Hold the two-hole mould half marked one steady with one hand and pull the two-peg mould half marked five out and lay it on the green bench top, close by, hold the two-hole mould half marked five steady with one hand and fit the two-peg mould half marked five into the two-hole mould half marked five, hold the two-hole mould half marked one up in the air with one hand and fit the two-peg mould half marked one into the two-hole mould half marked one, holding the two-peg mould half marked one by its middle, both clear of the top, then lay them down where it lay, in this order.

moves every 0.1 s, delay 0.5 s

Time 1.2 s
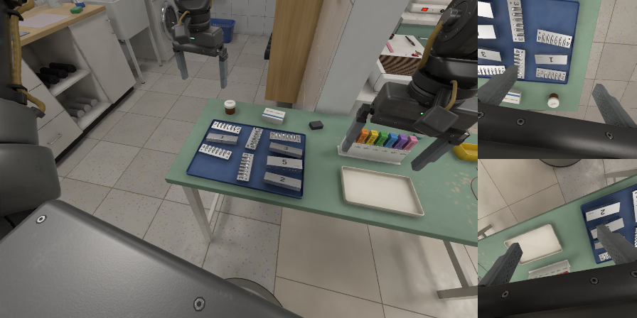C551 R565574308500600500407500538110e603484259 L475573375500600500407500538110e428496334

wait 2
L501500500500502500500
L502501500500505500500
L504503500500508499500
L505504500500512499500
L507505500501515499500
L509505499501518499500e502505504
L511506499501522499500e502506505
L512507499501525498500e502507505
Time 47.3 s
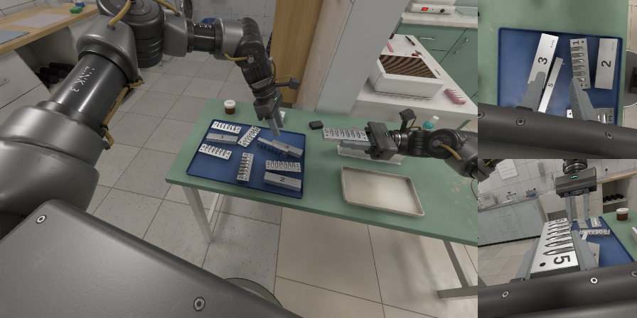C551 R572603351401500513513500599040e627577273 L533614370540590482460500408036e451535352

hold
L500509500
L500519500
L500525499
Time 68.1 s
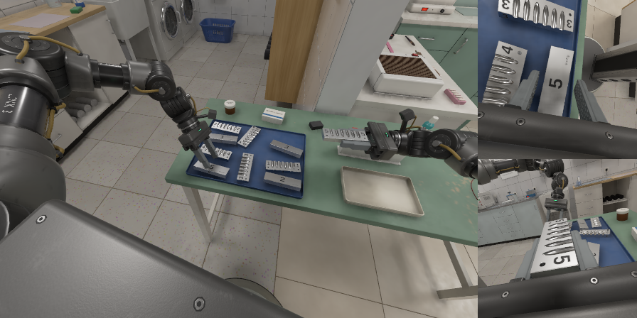C551 R572603351401500513513500599040e627577273 L477633351544581460468473409053e399549344

hold
L500500500500500500460
L500500500500500500460
L500500500500500500460
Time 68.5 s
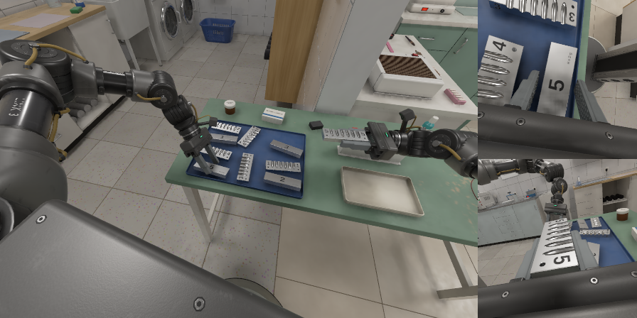C551 R572603351401500513513500599040e627577273 L477638349544581460468473409053e399551345

L500499500500500500460
L500500500500500500490
L500500500500500500490
L500499499500500500490
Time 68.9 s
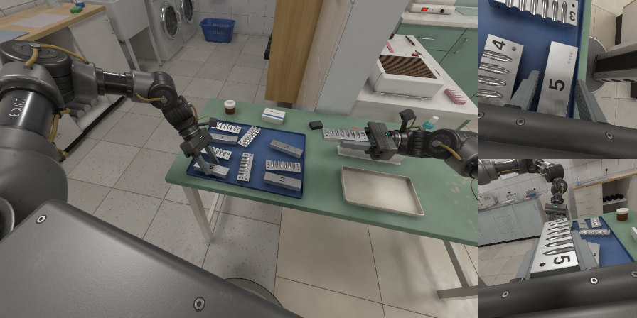C551 R573603351401500513513500599040e627577274 L477639349544581460468473409050e399552345

L500494499
L500488500e499490499
L500481500
L500477499
L500476500
L500479500
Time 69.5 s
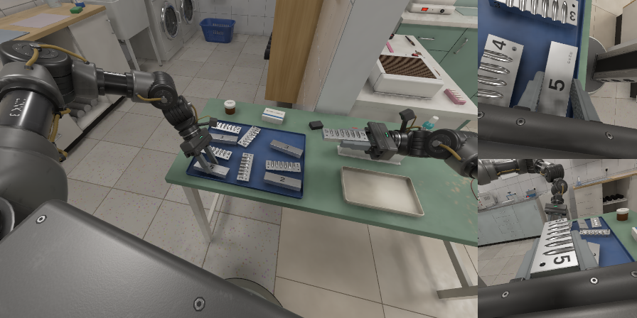C551 R573603351401500513513500599040e627577274 L477639349544581460468472409039e399552345

L500486500
hold
hold
hold
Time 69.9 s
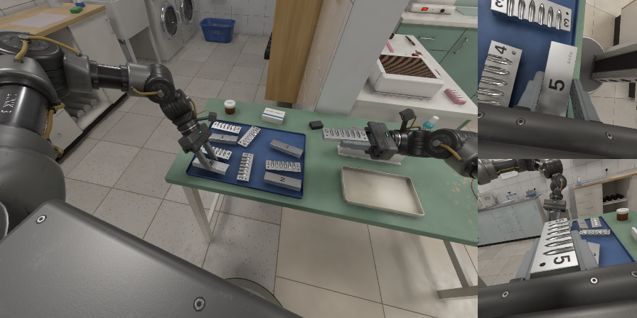C551 R572603351401500513513500599040e627577273 L477632349544581460468473409039e398547344

L501488500
L503475500
L513463500501499500500
L524461499502498500500
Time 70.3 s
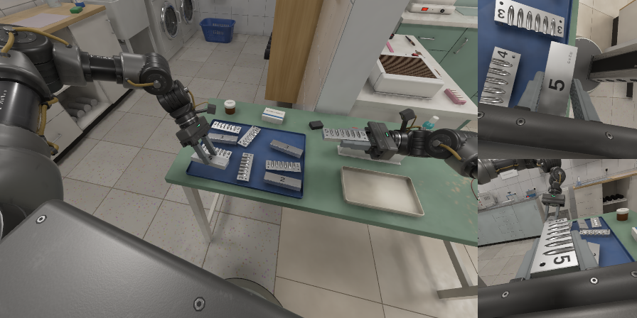C551 R572603351401500513513500599040e627577273 L477626349544581460468472409039e397545343

L537461501503498499500
L545465501503497499500
L550469501504497499500e531483510
L552470501504497498500e534481509
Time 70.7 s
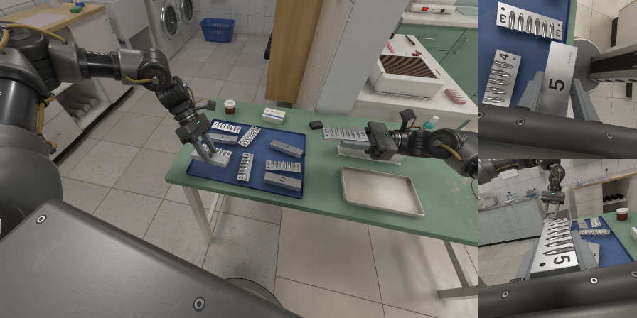C551 R573603351401500513513500599040e627577273 L477622349544581460468473409039e397542342

L552471501504497498500
L552472501504496499500
L554473502505496499500
L555477501505496498500
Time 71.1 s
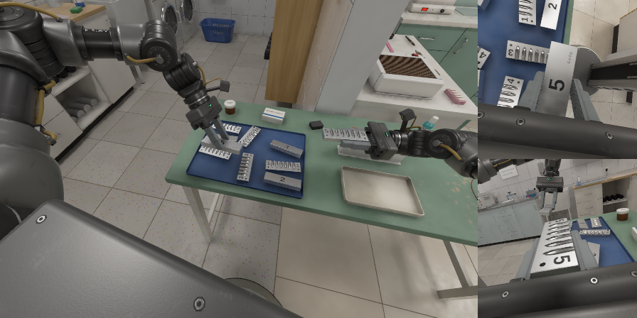C551 R573603351401500513513500599040e627577273 L490607350546582465471476407039e403536345

L556480501505496498500
L556484501505496498500
L558487502505496498500
L559492502505496498500
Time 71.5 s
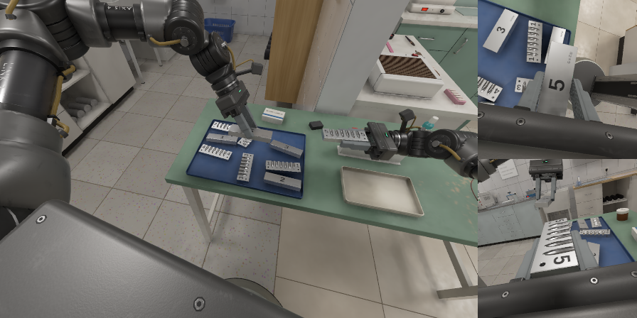C551 R572603351401500513513500599040e627577274 L511596350548583471475482405039e418529348

L560495502505496499500
L558497501505496499500
L557500500505497498500
L552504500505497498500
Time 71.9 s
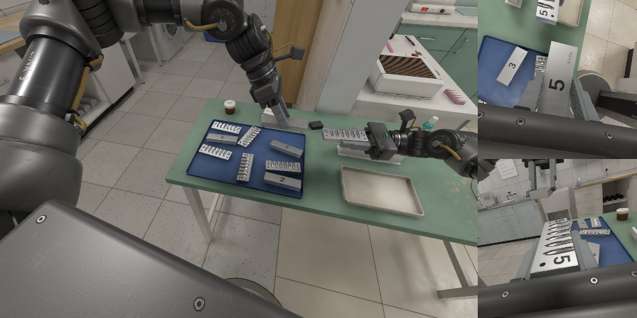C551 R572603351401500513513500599040e627577273 L531588351551584479479488403039e437524349

L540511500
L528517499
L514518500
L505515500
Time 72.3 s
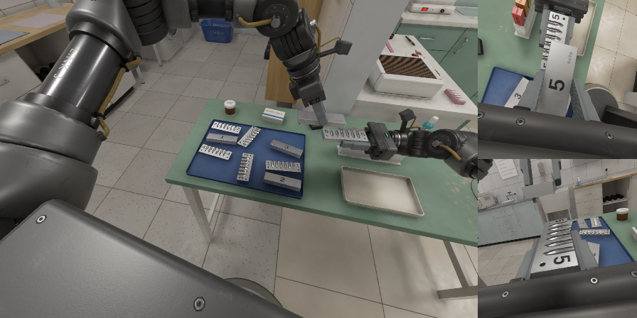C551 R572603351401500513513500599040e627577273 L558585352553584488485495401039e459522347

L499508500
L498504500
hold
hold
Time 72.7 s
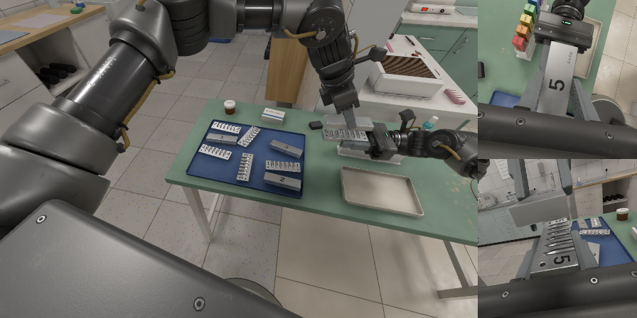C551 R572603352401500513513500599040e627577274 L575589351554584492487499401039e475525343

hold
hold
L500500499
L500501498501500500500
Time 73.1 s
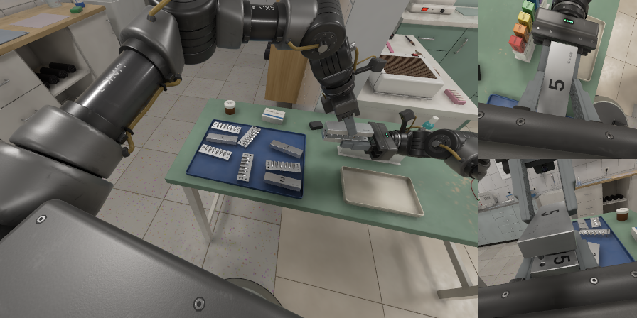C551 R572603351401500513513500599040e627577273 L577594351555584493488499401039e477528343

L500503498
L500504499e500498499
L499505500
L499505500
L499505500
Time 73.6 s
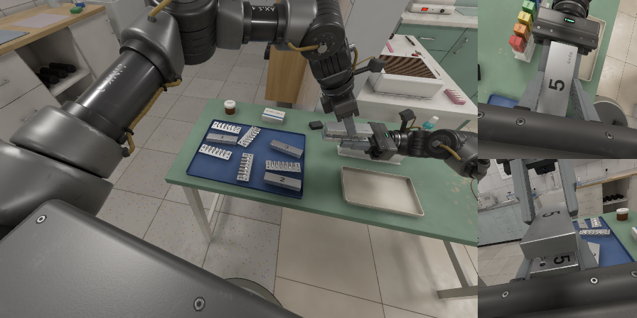C551 R572603351401500513513500599040e627577274 L577594351554584493488499401039e477528343

L499506500
L500506500
L500506500
L500506500
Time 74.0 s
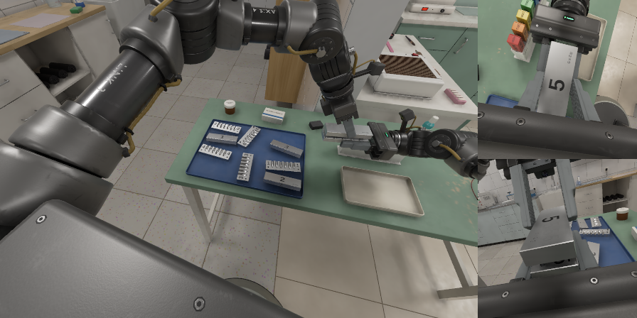C551 R572603352401500513513500599040e627577274 L577596351554584493487500401039e477528343

L500505500
hold
L499504500
hold
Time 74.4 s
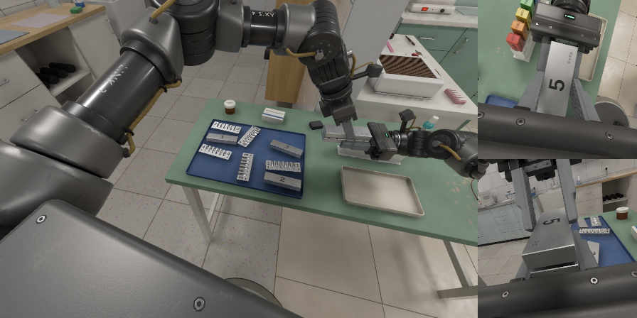C551 R573604351401501513513500599040e627577274 L577597351555583493487500401039e477529343

hold
L500501500
R500497500500500501528 L500499500500500500500
L500499500
R500499499
hold
